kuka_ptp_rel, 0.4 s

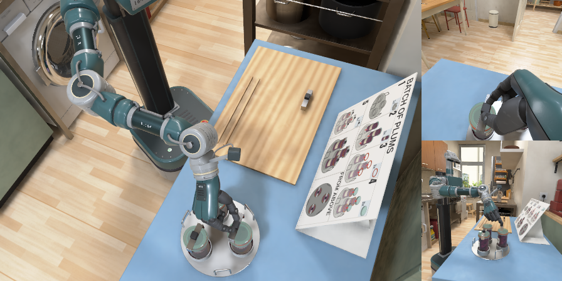R joints 77 31 -73 57 34 -65 109, 812 -255 165, 50 24 -83, 42 -91 -1, 6, tips 15 31 124, 16 59 126, 7 45 63, -10 43 55, -22 42 50. Torso joints 659. Camera 1069 -418 1052, -45 26 -85, 63 77 -10

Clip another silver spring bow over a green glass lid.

PTP_REL {A1 -0.19, A2 -1.93, A3 -0.29, A4 -2.89, A5 -1.27, A6 0.21, A7 1.33}
GRIP(0.0)
SET_thumb({thumb_x 1.1, thumb_y -0.4, thumb_z 0.0})
